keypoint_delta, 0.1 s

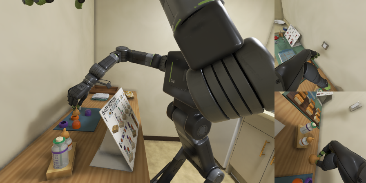R -300 282 621, -35 93 13, -35 0 -94, 1, tips 15 34 125, 16 57 126, 6 44 69, -10 41 61, -22 40 55. L -177 -105 300, -70 58 41, 43 -12 90, 96, tips 15 12 123, 21 -106 124, 4 -106 125, -13 -107 122, -28 -104 102. Base. Camera 1300, 2 26 97, 100 -9 0

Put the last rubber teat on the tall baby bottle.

R508492451493501480501501487t501506498i501493498m500500500r500500500l500500500 L500500500500500500500500500 B500500500
